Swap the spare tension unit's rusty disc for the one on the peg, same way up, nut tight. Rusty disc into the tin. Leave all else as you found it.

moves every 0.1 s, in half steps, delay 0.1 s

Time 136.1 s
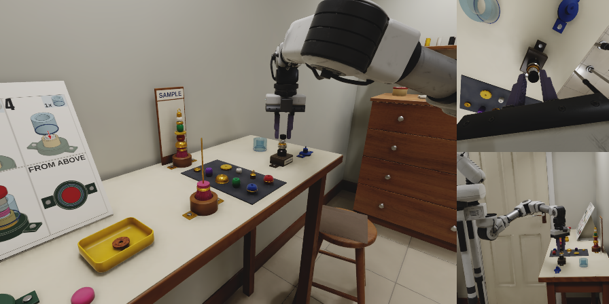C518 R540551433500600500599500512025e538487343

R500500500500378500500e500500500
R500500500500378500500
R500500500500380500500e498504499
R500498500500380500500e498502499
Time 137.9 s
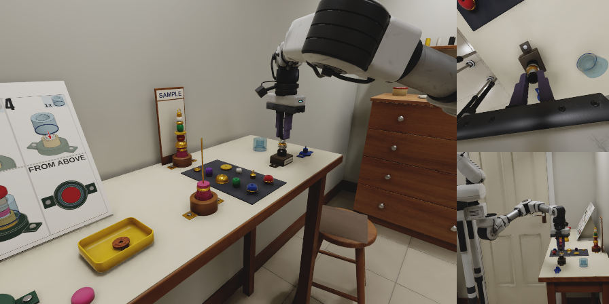C518 R540551433500600500443500582018e538489343

R500502500500612500500
R501502498500614500500
R500502497500614500500
R500502497500616500500e492534501
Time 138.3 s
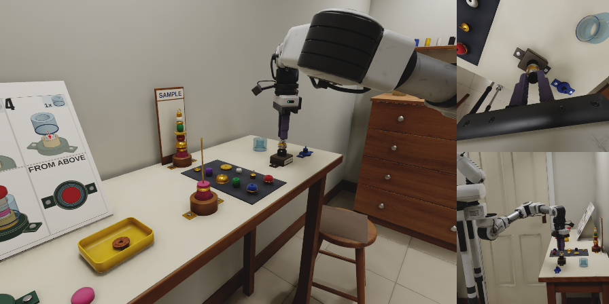C518 R540551433500600500514500599018e536494343

R500502497500616500500
R500502497500614500500
R501502496500614500500
R501502496499616502500
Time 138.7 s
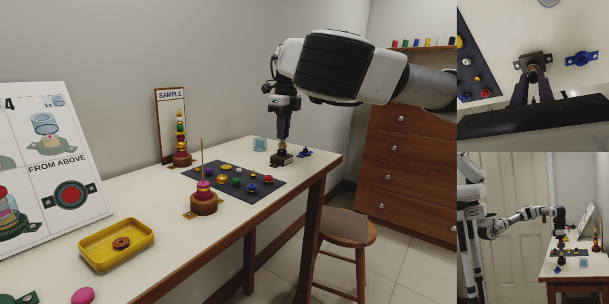C518 R540550433500600500580500560018e535500344

R501502496499616502500
R499502494499610502500
R499502494499590502500e497520500
R499502494497566500500
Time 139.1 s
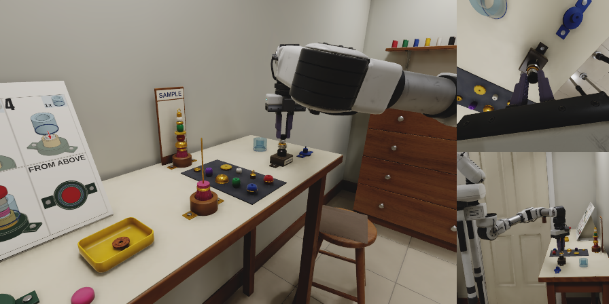C518 R540550434500600501599500487018e534504344

R498502496497552500500
R498502496497548500500
R498502496497548500500
R496502495499548502500
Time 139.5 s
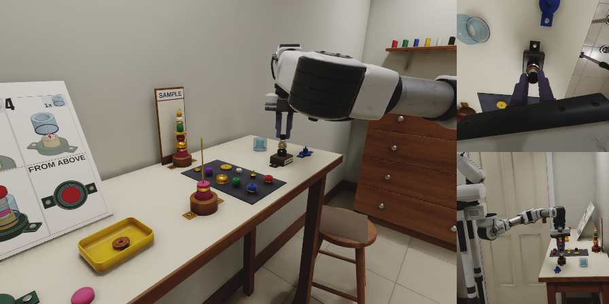C518 R540550433500600500588500452018e534505345

R496502495500548500500
R496502495500548500500
R498502496499548502500
R498502496499548502500e504476495
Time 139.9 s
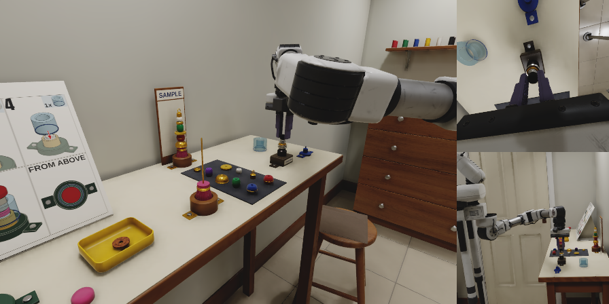C518 R540550433501600501567500426018e534507345

R496502495499548502500
R496502495499548502500
R498502496497548500500
R500502497497548500500
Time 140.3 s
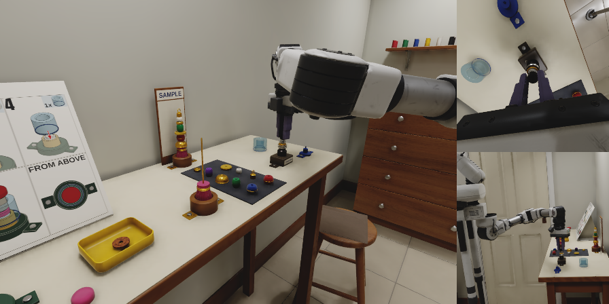C518 R540551433500600501540501408018e534505344

R500502497497550500500
R501502498500550500500
R501502498500550500500
R502502497500546500500
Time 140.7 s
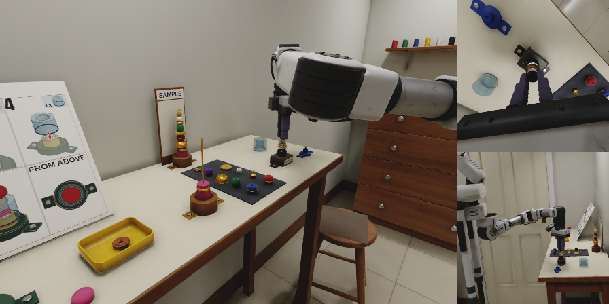C518 R540551433500600501508501400017e534506344

R502502497498536499500
R502502497498526499500
R502502497498520499500
R500500500500498500500
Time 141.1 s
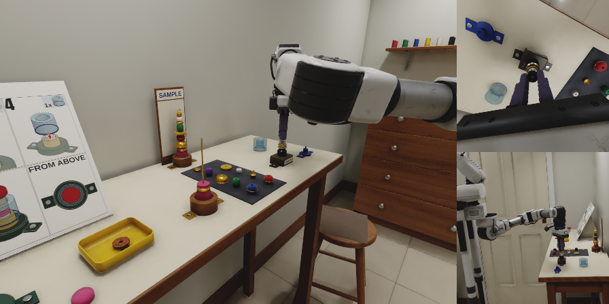C518 R540551433500600501486501401017e534507345

hold
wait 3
R500500500500500500525
hold
hold
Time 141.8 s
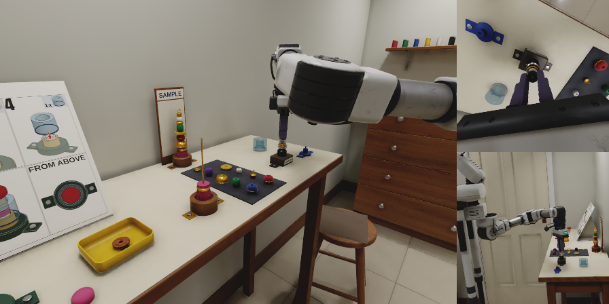C518 R540551433500600501488501401017e534507345

hold
hold
hold
hold
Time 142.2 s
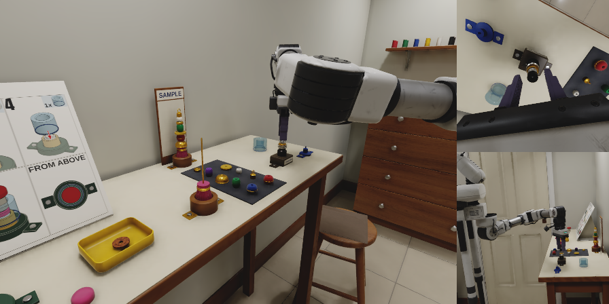C518 R540551433500600501488501401042e534507345

hold
R500498500
R500490500
R500480500
R501470498e504470498
R502464497502500501500e509450491
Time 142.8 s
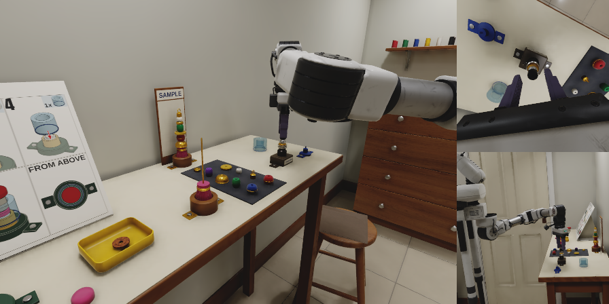C518 R540547433500600501488501401042e534504345

R504460495505500506500e511450481
R508462493512500511500
R513454489517500517500
R517442483521500523500
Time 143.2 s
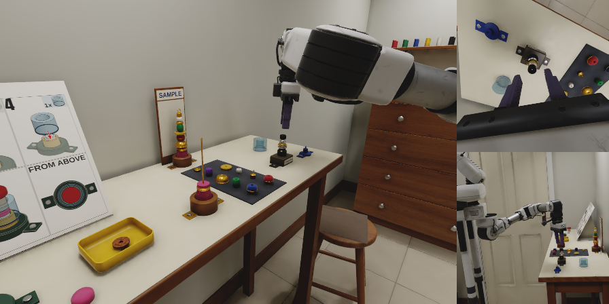C518 R541539432493599507488507401042e536496340

R526434474524500525500
R532436469526500526500
R536444464524500525500
R538450466521500523500
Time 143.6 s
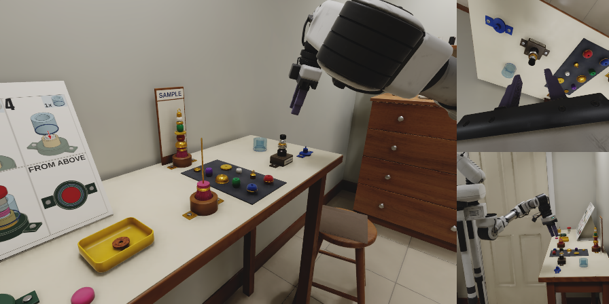C518 R548526426475594524485520403042e541491327

R530464472515500516500
R520476483510500510500
R509490491
hold
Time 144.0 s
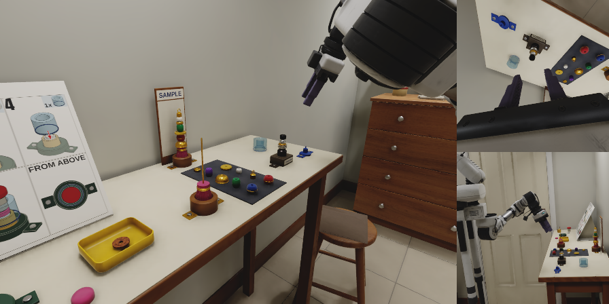C518 R552521422467589531483527405042e544490321

hold
hold
hold
hold
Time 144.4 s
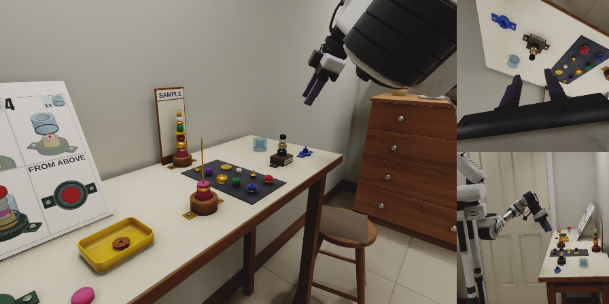C518 R552521422467589531483527405042e544490321

hold
hold
hold
hold
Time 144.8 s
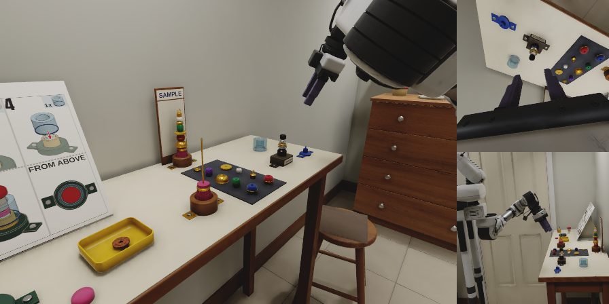C518 R552521422467589531483527405042e544490321

done
